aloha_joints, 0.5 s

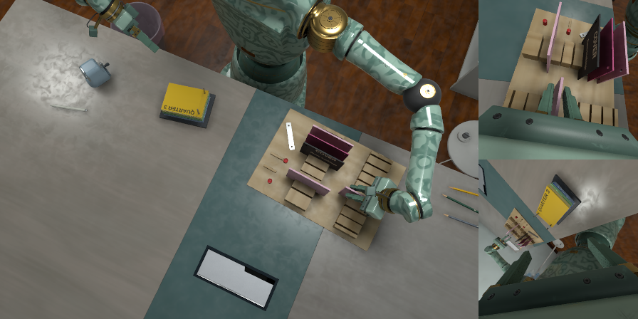R joints 86 65 -48 122 -89 103 -138, 415 -189 985, -12 62 -77, -28 -77 -57, 110. L joints 101 90 -95 68 -89 115 -147, 407 565 845, 5 -61 -79, -100 -9 1, 19. Torso joints 183. Base. Camera 765 429 1991, -20 -17 -96, -59 81 -2
[1.771, 1.579, -1.660, 1.186, -1.547, 2.001, -2.565, 0.17, 1.499, 1.140, -0.836, 2.135, -1.555, 1.795, -2.410, 1.00, 0.183, 0.000, 0.000, 0.000]

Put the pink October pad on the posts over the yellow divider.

[1.761, 1.577, -1.667, 1.182, -1.533, 1.984, -2.566, 0.00, 1.499, 1.140, -0.836, 2.134, -1.555, 1.795, -2.410, 1.00, 0.183, 0.000, 0.000, 0.000]
